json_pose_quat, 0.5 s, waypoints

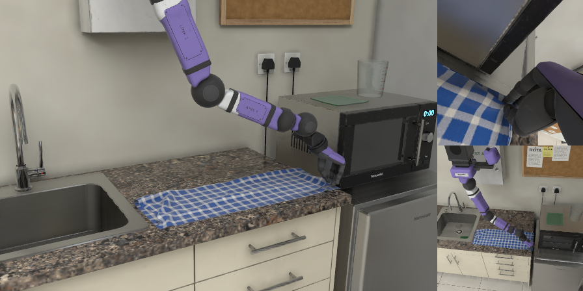R 534 -142 924, -2 1 -100, 98 -21 -2, 0, tips 15 49 117, 21 60 122, 4 57 122, -12 52 120, -28 54 107. Base. Camera -484 -1159 1451, 48 83 -28, 87 -50 1
{"arm": {"position": [0.534, -0.142, 0.924], "rotation": [0.008, -0.779, -0.627, 0.005], "gripper": 0.000, "thumb": [0.015, 0.049, 0.117], "index": [0.021, 0.060, 0.122], "middle": [0.004, 0.057, 0.122], "ring": [-0.012, 0.052, 0.120], "little": [-0.028, 0.054, 0.107]}, "base": [0.000, 0.000, 0.000]}

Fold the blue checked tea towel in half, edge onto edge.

{"arm": {"position": [0.548, -0.143, 0.924], "gripper": 0.021, "thumb": [0.015, 0.030, 0.123], "index": [0.022, 0.064, 0.123], "middle": [0.004, 0.064, 0.123], "ring": [-0.013, 0.064, 0.119], "little": [-0.027, 0.065, 0.108]}}
